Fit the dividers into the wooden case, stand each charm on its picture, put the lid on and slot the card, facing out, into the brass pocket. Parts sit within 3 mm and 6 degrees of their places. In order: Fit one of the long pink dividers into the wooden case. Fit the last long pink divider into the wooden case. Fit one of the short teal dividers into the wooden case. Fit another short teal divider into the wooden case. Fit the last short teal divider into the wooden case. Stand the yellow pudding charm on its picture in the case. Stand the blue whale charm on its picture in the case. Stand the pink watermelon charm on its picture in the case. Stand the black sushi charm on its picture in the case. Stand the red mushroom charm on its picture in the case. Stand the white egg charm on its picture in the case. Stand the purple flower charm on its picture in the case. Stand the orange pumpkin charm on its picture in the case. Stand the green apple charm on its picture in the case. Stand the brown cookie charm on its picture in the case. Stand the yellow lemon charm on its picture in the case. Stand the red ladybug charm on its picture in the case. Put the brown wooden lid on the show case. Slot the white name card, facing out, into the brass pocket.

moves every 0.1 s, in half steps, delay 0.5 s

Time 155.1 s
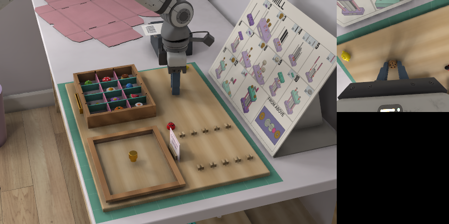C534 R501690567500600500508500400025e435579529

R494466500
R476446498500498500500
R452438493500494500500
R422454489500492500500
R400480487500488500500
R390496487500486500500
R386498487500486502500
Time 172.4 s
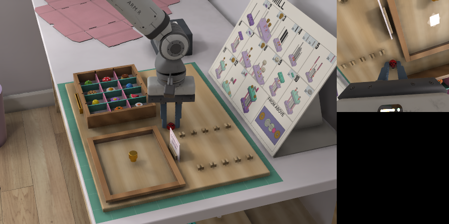C534 R498689524500600500400500496021e434566506

R498484500
R496466502500496500500
R484446504500482500500
R468438508500464500500
R450456511500442500500
R434482513500424500500
R428496517500416500500
R424498517500414502500
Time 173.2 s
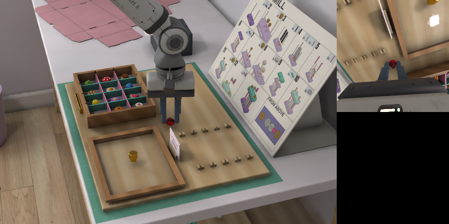C534 R497685525500600500400500493021e432564506

R424500517500412502500
R426500517502412500500
R424500517502412502500
R424498517500414502500
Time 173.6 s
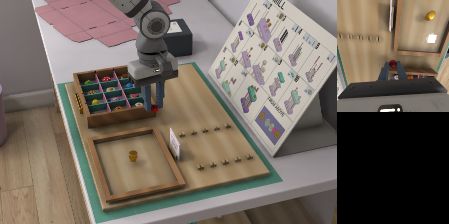C534 R485677527501600500414500449021e423555506

R430500517500418500500
R438500515500426500500
R456506509500446502500
R474512506500468502500
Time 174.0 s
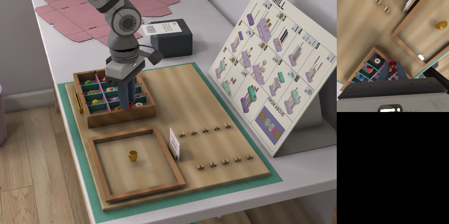C534 R469677531501600500463500407021e414549508

R488514502
R496510500
R500506500502500500500
hold
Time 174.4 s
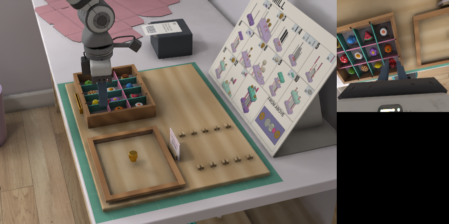C534 R456677534501600500515500401021e406544510

hold
hold
R500514498
R500530498
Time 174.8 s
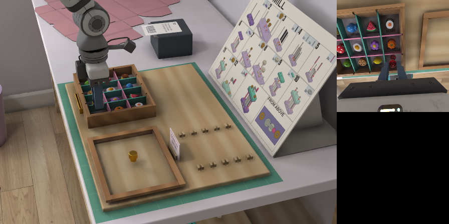C534 R452680535500600500529500404021e406544511

R500534500
R500528500
R500518500
R500510500
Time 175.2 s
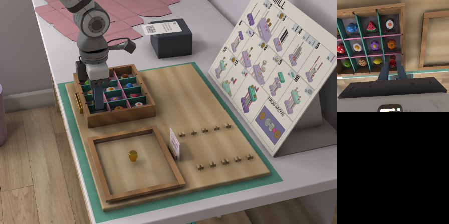C534 R452680535500600501529501404021e407545511

hold
hold
R500500500
hold
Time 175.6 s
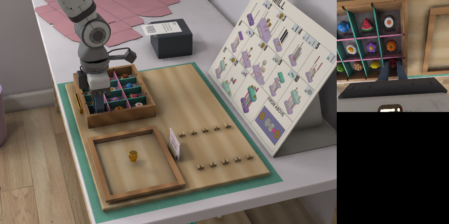C534 R452687534500600500529501404021e411548513

hold
hold
R500500500500500500510
R500500500500500500504
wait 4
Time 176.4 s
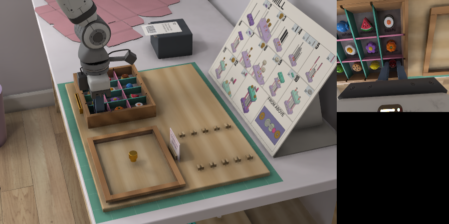C534 R452688535500600500529501404021e412548513

hold
hold
hold
R500484500
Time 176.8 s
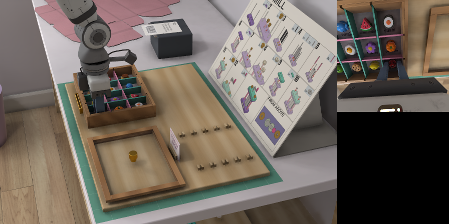C534 R452688534500600500529501404025e412548513

R500470500
R500458498
R502458494
R514472474
R527490450500500500507
R541500421
R551502399
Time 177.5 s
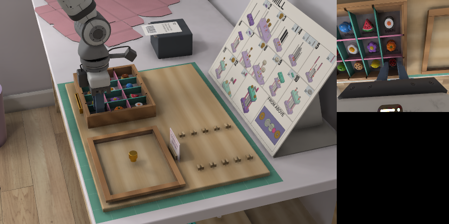C534 R452685535500600500529501404025e410547512

R559500385
R562500383
R557500387
R551500399
